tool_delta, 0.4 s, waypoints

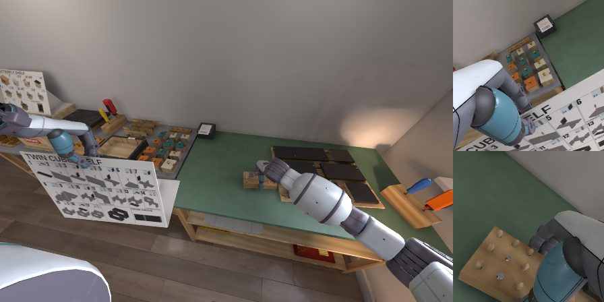R 187 717 496, -1 100 0, 5 0 100, 84, tips 22 3 154, 30 107 155, 6 108 154. L -423 347 301, 0 98 -19, -7 -19 -98, 0, tips 20 -53 152, 29 -69 154, 5 -70 155. Base. Camera 754, 0 71 71, 100 0 0

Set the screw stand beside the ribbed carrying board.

R500500511501499499486t502530499i500481499m500489499 L500500499500500500500t510470486i500521491m500512494 B500500500
